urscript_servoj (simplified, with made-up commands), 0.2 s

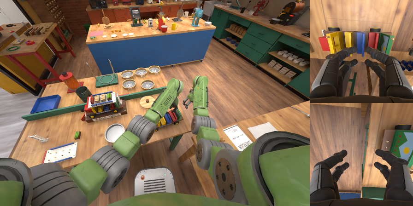R joints 17 28 22 51 136 125 13, 597 -357 129, 0 0 -100, -28 96 0, 67, tips 19 -41 147, 18 42 147, -18 42 147, -18 -41 147. L joints -39 34 35 28 137 121 -79, 527 -160 175, 0 2 -100, 23 -97 -2, 19, tips 19 17 146, 18 -17 147, -18 -17 147, -18 17 147. Torso joints 844. Base. Camera 109 -10 843, 60 -5 -80, -9 -100 0
right: servoj([0.2978, 0.4821, 0.3884, 0.8885, 2.3746, 2.1832, 0.2258])
right: rq_move(119)
right: set_thumb([0.019, -0.041, 0.147])
right: set_index([0.018, 0.042, 0.147])
right: set_middle([-0.018, 0.042, 0.147])
right: set_ring([-0.018, -0.041, 0.147])
left: servoj([-0.6823, 0.5909, 0.6146, 0.4964, 2.3973, 2.1182, -1.3835])
left: rq_move(218)
left: set_thumb([0.019, 0.017, 0.146])
left: set_index([0.018, -0.017, 0.147])
left: set_middle([-0.018, -0.017, 0.147])
left: set_ring([-0.018, 0.017, 0.147])
set_torso([0.844])
set_base([0.000, 0.000, 0.0000])

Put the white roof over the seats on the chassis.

right: servoj([0.2546, 0.4122, 0.4717, 0.9574, 2.3190, 2.2777, 0.2103])
right: set_thumb([0.019, -0.042, 0.147])
right: set_ring([-0.018, -0.042, 0.147])
left: servoj([-0.6425, 0.4096, 0.8467, 0.5512, 2.2905, 2.2910, -1.4710])
left: rq_move(209)
left: set_thumb([0.019, 0.020, 0.146])
left: set_index([0.018, -0.021, 0.147])
left: set_middle([-0.018, -0.020, 0.147])
left: set_ring([-0.018, 0.020, 0.147])
set_base([0.000, 0.000, -0.0002])
